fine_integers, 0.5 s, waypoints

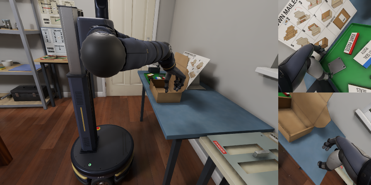R 411 -270 915, 0 0 -100, 94 34 0, 46, tips 15 16 124, 23 78 125, 7 78 125, -10 40 66, -21 39 60. L 595 439 835, -1 0 -100, -94 34 1, 73, tips 15 -3 124, 24 -91 126, 6 -91 126, -10 -40 66, -22 -39 60. Base. Camera 148 -846 1182, 14 89 -44, 99 -13 6
41083,-27025,91498,-17987,-25690,-25,4625,1540,1644,12448,2347,7779,12524,661,7758,12490,-962,3995,6581,-2131,3913,5957,59454,43946,83502,17961,-25729,-74,7265,1467,-307,12442,2415,-9089,12566,596,-9056,12578,-970,-4014,6609,-2150,-3909,5960,0,0,0

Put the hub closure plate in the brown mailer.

41125,-27012,91481,-17986,-25686,-16,4648,1545,1636,12447,2349,7822,12520,667,7797,12478,-961,3986,6575,-2108,3917,5952,59552,43791,75727,18190,-25563,-77,7299,1469,-284,12440,2412,-9106,12565,593,-9073,12579,-972,-4019,6590,-2134,-3908,5963,1,0,-4
